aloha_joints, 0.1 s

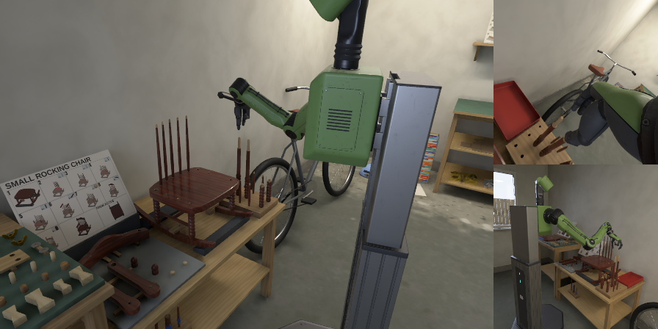R joints 30 42 92 -110 66, 506 -522 391, 2 -5 -100, 10 -99 5, 43, tips 14 18 125, 24 76 125, 6 76 125, -10 40 66. Torso joints 764. Base. Camera 17 917 838, 27 -88 -39, -95 -31 3
[0.522, 0.732, 1.603, -1.921, 1.160, 0.45, 0.014, 0.018, 0.125, 0.024, 0.076, 0.125, 0.006, 0.076, 0.125, -0.010, 0.040, 0.066, 0.764, 0.000, 0.000, 0.000]

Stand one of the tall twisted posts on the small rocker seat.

[0.413, 0.756, 1.591, -1.916, 1.310, 0.45, 0.015, 0.018, 0.125, 0.024, 0.076, 0.125, 0.006, 0.076, 0.125, -0.010, 0.040, 0.065, 0.764, 0.000, 0.000, 0.000]
